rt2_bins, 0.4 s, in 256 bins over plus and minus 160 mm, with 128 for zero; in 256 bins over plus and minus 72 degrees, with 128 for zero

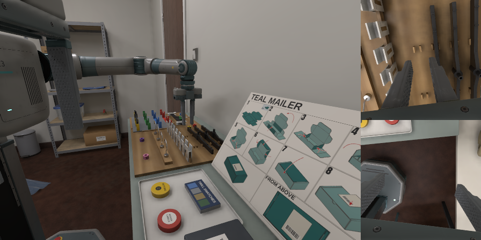R 457 -393 277, 0 0 -100, 0 -100 0, 128. L 688 217 95, -1 0 -100, 97 24 -1, 30. Base. Camera 612 -589 352, 5 96 -29, 100 -6 -3

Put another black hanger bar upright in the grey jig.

0 128 127 128 128 128 128 0 153 105 123 128 128 128 195 128 128 128
